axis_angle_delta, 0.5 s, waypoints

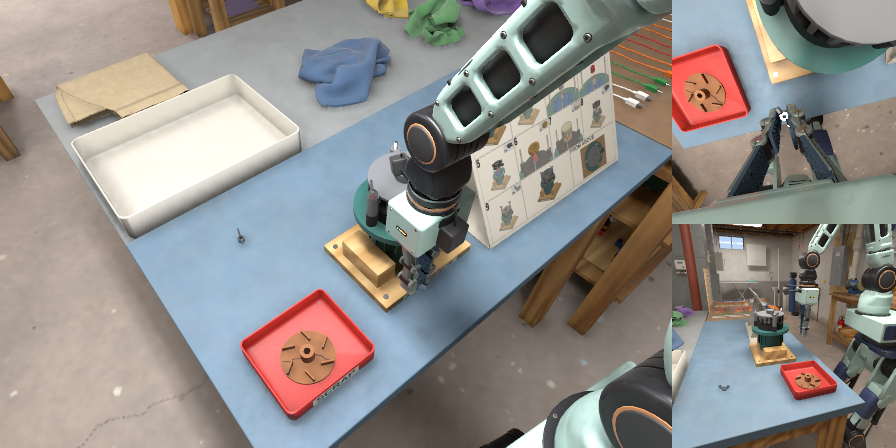R 352 9 135, 2 0 -100, 15 -99 0, 12. Base. Camera 65 292 724, 57 -30 -76, -50 -87 -3

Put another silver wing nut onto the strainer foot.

position: 5.3 -7.3 10.8; rotation: -0.23 0.68 0.69 0.8; gripper: 0.9
